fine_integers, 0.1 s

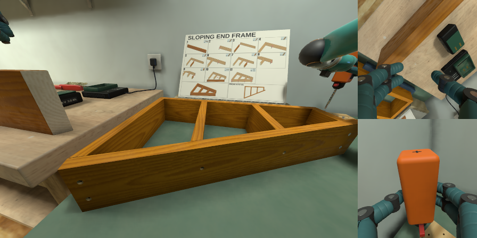R 685 -630 210, 32 -92 -22, -95 -32 -1, 35, tips 0 -24 144, 12 28 147, -12 28 147. L 481 353 290, 35 1 -94, 82 49 31, 44, tips 0 31 145, 12 -30 147, -12 -30 147. Base. Head 0 25. Camera 199 0 232, 91 0 -42, 0 -100 0
68460,-63013,20970,16290,-11752,13155,3506,0,-2412,14355,1152,2790,14714,-1152,2819,14726,48139,35304,29018,14242,24443,2676,4362,0,3078,14531,1152,-2993,14655,-1151,-2996,14665,0,0,0,-1,4346

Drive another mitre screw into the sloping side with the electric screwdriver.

68459,-63013,20470,16280,-11753,13158,2043,0,839,12820,1152,-271,13528,-1151,-245,13538,48102,35324,29040,14239,24437,2676,4337,0,3086,14528,1151,-3002,14649,-1151,-2959,14658,7,0,3,-2,4343
